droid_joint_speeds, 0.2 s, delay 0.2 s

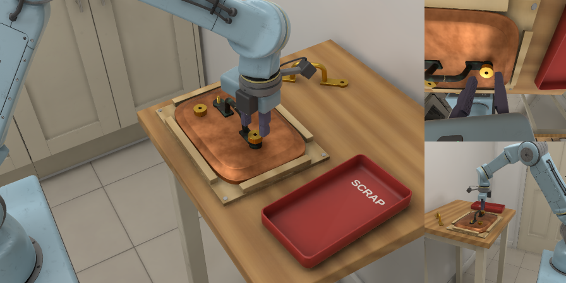R joints -13 31 -36 96 0 71 116, 560 -108 76, -1 -1 -100, 26 -96 1, 33. Torso joints 374. Camera 198 -744 709, 29 69 -67, 89 -45 -8

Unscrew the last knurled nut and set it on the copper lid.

[-0.35, 0.15, -0.55, 0.11, 0.32, 0.12, 1.45, 0.55, 0.000]
